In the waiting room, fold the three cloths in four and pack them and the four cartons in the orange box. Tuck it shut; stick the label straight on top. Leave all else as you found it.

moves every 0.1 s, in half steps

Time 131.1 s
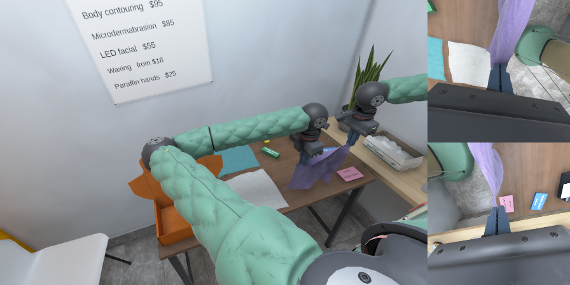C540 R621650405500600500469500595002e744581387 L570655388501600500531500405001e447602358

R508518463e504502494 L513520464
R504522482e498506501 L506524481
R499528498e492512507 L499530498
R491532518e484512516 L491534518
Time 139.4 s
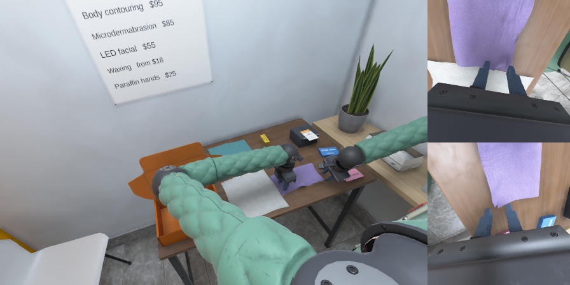C540 R612707413490594533474466590032e732605395 L559709405500600500528500404037e449626350

R498448501479500495500 L500454500499494498500
R499450504481500494503 L500456500500486500500
R506454517483500493500 L502460499500478500500
R510456530485500494500e501466508 L502460499500472500503
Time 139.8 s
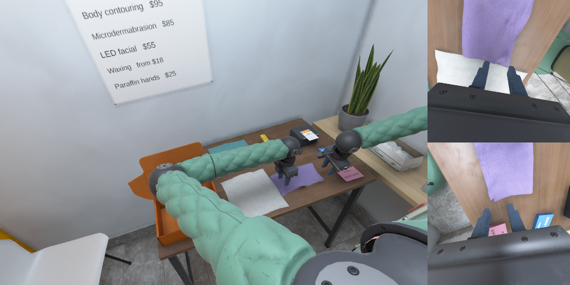C540 R613697416494598520473479594035e733599396 L559700406500600500539499408040e448624350

R515456543486500496500 L504460501500470500500
R516458554486500496505 L507462502500470500500
R516462558486500496500 L507466502500470500500
R515464561488500496503 L507470502500470500503e510496511
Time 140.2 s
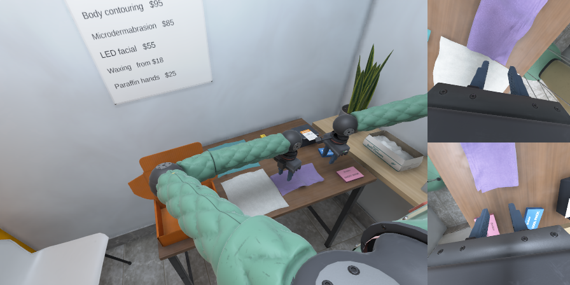C540 R616689428496599510472490596043e734593396 L561693406500600500558500418043e448623350

R508466561487500494500 L507476502500470500500
R501468559487500494500 L508480504500472500500
R492474551490498495500 L506486504500472500500
R485476550493494498500 L508492504500470500500
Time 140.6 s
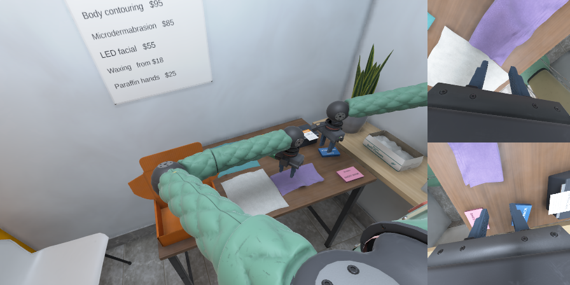C540 R616684440499600501471499596043e731590399 L562690408500600499574499432043e449623352

R480476545496490499500 L512496504500470500500
R480478545499488498500e466496529 L515496506500470500504
R478480546502486499500e462496530 L515496506500470500500
R475480549502486499500e459494533 L517498507500470500500
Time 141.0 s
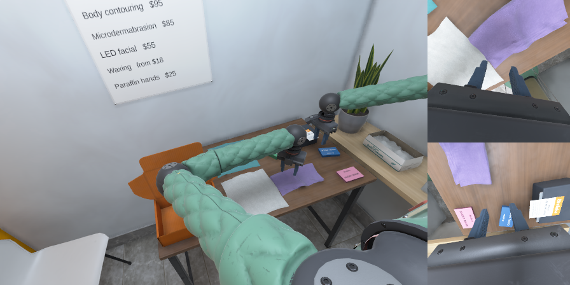C540 R612680450500600500462500593043e726589404 L565690409500600499587499450047e452626352

R472482548500486500500e458504531 L517500507500472500500
R471482550500486500500e454504533 L520498510500470500500
R471484550500486500500 L522496509500470500500
R468486549502486499500 L524498509500472500503
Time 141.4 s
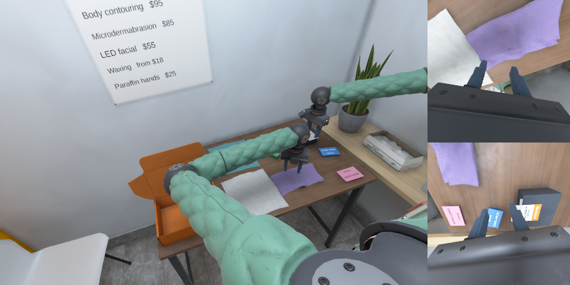C540 R607677461500600500453500588043e719588410 L570690412500600499595499470050e457630354

R468488549502486499500 L522496509501472502500
R470490542500488500500 L520496510503476501500
R478492533500490500500 L517496507502480499500
R483494523 L512496504500486500500
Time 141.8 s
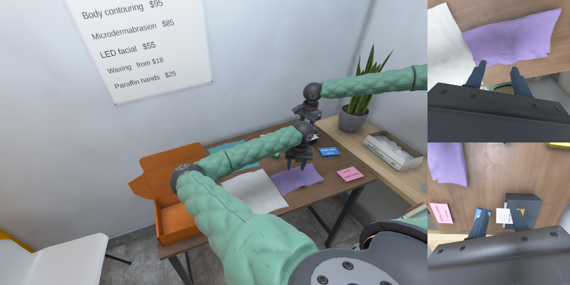C540 R602676469500600499446501584043e712589414 L574690414500600500599500484050e462632356

R491496510502496499500 L506498500500492500500
hold
R499496498
hold
hold
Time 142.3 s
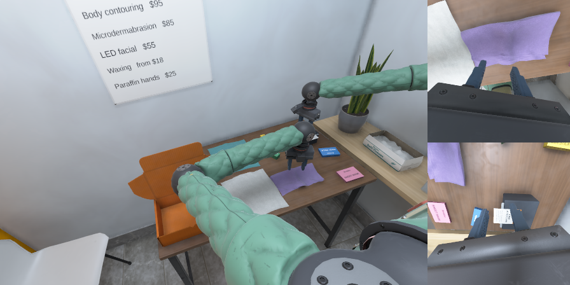C540 R601676471500600500445500583043e710589415 L575690414500600500599500488050e463633356

hold
L510498503500496500500
R499496496 L524502509500492500497
L541508513500488500500e546510522
L548516517500484500500e553512524
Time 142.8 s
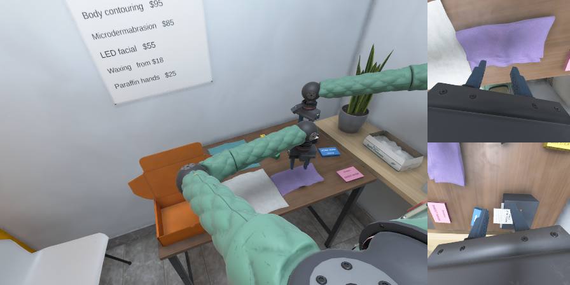C540 R601676471500600500445500584043e710589415 L579691416500600499600500493049e467634358

L553522520502480499500
L551526520502478499500
L549530519502478499500
L548534517500476500497
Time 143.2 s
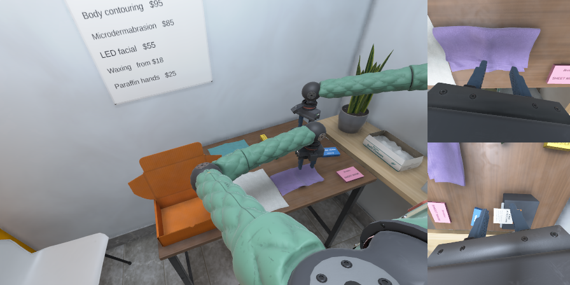C540 R601676471500600500445500584043e710589415 L591697421500600499600500508047e479639362

L543538515500478500500
L540540512502480499500
L535546509502484499500
L530546507502488499500
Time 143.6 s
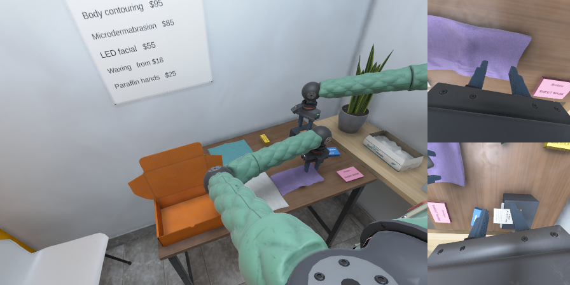C540 R601676471500600500445500584043e710589415 L599706424500600500597500523044e489645362

L522538503500492500500e537516504
L511524502500494500500
L504512501502496499500
hold
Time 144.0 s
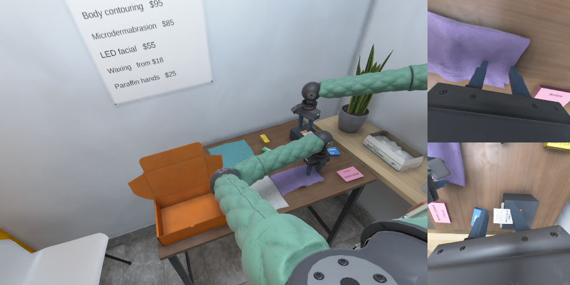C540 R601676471500600500445500584043e710589415 L602713425500600500596500527044e493647362

hold
L501496496
hold
hold
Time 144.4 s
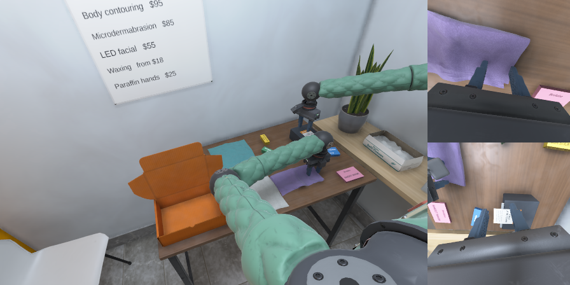C540 R601676471500600500445500584043e710589415 L603713425500600500596500527044e493648362

L499498498
L499502498
L499504496
L499504496
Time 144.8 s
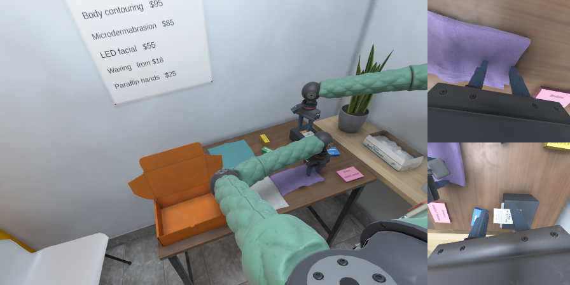C540 R601676471500600500445500584043e710589415 L603714424500600500596500527044e493648362

L499504498
L499504498
L499504498
L499504498
